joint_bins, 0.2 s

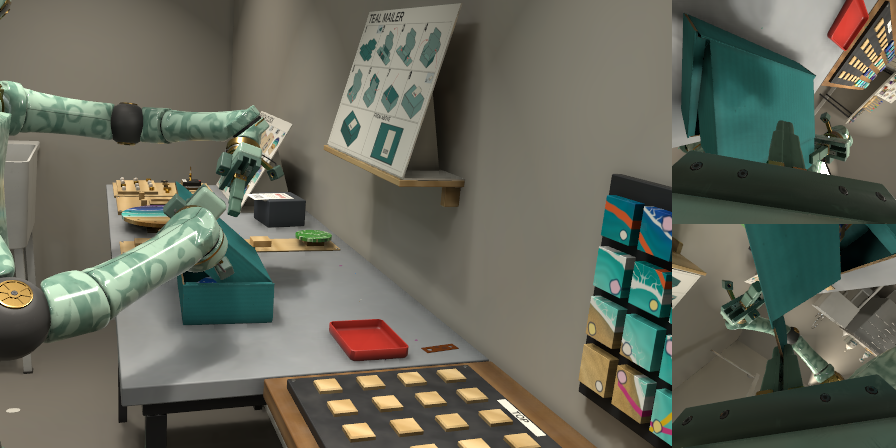R joints 38 50 -37 112 150 -53 71, 444 -90 200, 7 100 0, -65 5 -76, 2. L joints 89 26 -77 70 149 -91 73, 546 35 170, -23 -69 -68, 20 -72 66, 0. Torso joints 304. Base. Camera 293 -1300 468, 32 92 -23, 95 -31 7

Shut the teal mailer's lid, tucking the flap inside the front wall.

119 124 136 129 123 124 104 1 111 115 146 115 133 116 133 0 128 128 128 128
